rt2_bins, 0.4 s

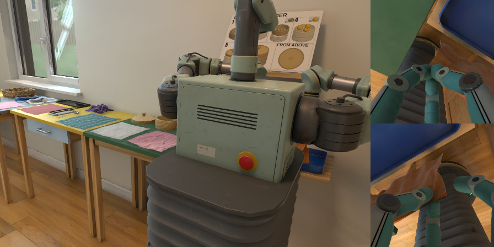R 479 -119 160, 0 1 -100, -86 -51 0, 21, tips 0 -8 146, 33 19 145, -8 6 146. L 478 106 168, 0 0 -100, 87 -49 -1, 0, tips 0 5 147, 3 -4 148, -11 -6 147. Base. Camera -591 -226 484, 81 51 -28, 54 -84 3

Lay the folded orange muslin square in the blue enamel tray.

0 128 130 128 128 128 128 243 128 128 128 128 128 128 128 128 128 128 130 128 127 128 128 168 128 128 128 128 128 128 128 128 128 130 117 128
